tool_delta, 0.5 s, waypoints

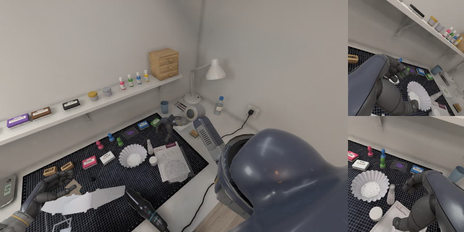R -59 548 439, -33 91 -26, -62 0 79, 59, tips 15 10 124, 23 83 125, 6 83 125, -10 40 66, -22 39 60. L -409 541 205, 76 28 59, 61 0 -79, 54, tips 15 -12 124, 21 -81 125, 4 -81 125, -12 -82 122, -28 -84 109. Camera 766, 0 68 73, 100 0 0

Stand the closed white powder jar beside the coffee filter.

done
